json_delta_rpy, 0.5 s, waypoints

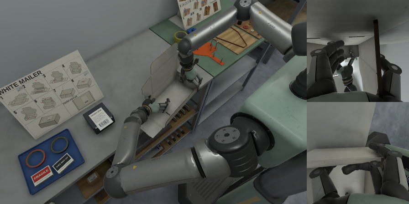R 487 -118 47, -15 -20 -97, -95 -25 20, 21, tips 0 -59 143, 23 35 147, 0 -20 98, -23 58 147. L 530 92 41, 29 -83 -47, 96 26 14, 70, tips 0 45 145, 23 -41 146, 0 -43 147, -23 -43 146. Base. Camera 59 516 961, 43 -35 -83, -65 -76 -2

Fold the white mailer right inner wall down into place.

{"right": {"position": {"x": 3.4, "y": -9.9, "z": -12.5}, "rotation": {"roll": -0.8, "pitch": -0.5, "yaw": -2.2}, "grip": 0.13, "thumb": {"thumb_x": 0.0, "thumb_y": 2.3, "thumb_z": 4.1}, "index": {"index_x": 0.0, "index_y": -0.5, "index_z": -0.1}, "middle": {"middle_x": 0.0, "middle_y": -4.3, "middle_z": -2.8}, "ring": {"ring_x": 0.0, "ring_y": -1.4, "ring_z": -0.2}}, "left": {"position": {"x": -5.8, "y": 8.6, "z": -24.9}, "rotation": {"roll": 2.9, "pitch": -0.9, "yaw": -0.5}, "grip": 0.54, "thumb": {"thumb_x": 0.0, "thumb_y": -2.6, "thumb_z": 0.3}, "index": {"index_x": 0.0, "index_y": -8.3, "index_z": 1.1}, "middle": {"middle_x": 0.0, "middle_y": -0.1, "middle_z": -0.2}, "ring": {"ring_x": 0.0, "ring_y": 0.1, "ring_z": 0.0}}, "base": {"forward": 0.0, "left": 0.1, "turn_left": 0.0}}
